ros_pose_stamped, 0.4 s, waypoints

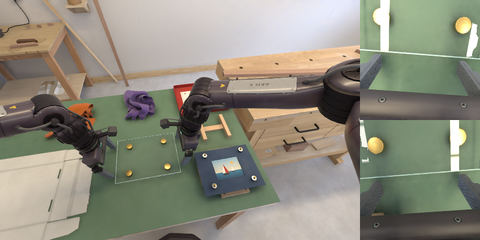R 468 13 26, -5 22 -97, 98 22 0, 110. L 410 269 25, 5 -22 -97, -98 -22 0, 110. Base. Head 2 50. Camera 133 5 602, 64 2 -77, 4 -100 0
right_pose: {position: {x: 0.4682, y: 0.0129, z: 0.0257}, orientation: {x: -0.620, y: -0.777, z: -0.070, w: 0.087}}
right_gripper: {position: 0.1100}
left_pose: {position: {x: 0.4097, y: 0.2691, z: 0.0253}, orientation: {x: 0.775, y: -0.622, z: 0.086, w: 0.071}}
left_gripper: {position: 0.1100}
base: {forward: 0.0000, left: 0.0000, turn_left: 0.000}
head: {pan: 0.036, tilt: 0.872}

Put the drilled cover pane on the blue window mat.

right_pose: {position: {x: 0.4659, y: 0.0189, z: 0.0183}, orientation: {x: -0.620, y: -0.777, z: -0.070, w: 0.087}}
left_pose: {position: {x: 0.4107, y: 0.2630, z: 0.0185}, orientation: {x: 0.775, y: -0.622, z: 0.087, w: 0.071}}
base: {forward: -0.0001, left: -0.0002, turn_left: 0.001}
